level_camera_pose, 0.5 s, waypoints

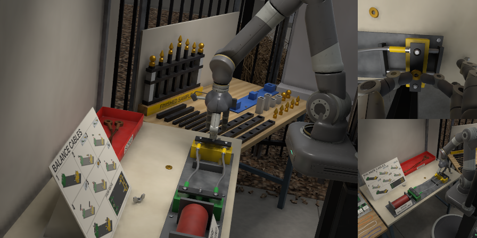R 237 808 1881, 3 100 -1, 16 1 99, 15, tips 0 -22 159, 30 95 176, 0 16 160, -30 96 176. Camera 1751, 5 38 93, 99 -13 0
R559702720503600499516501599015t500500500i500500500m500500500r500500500

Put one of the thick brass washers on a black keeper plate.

R559705720502600500516500599000t500512493m500482490
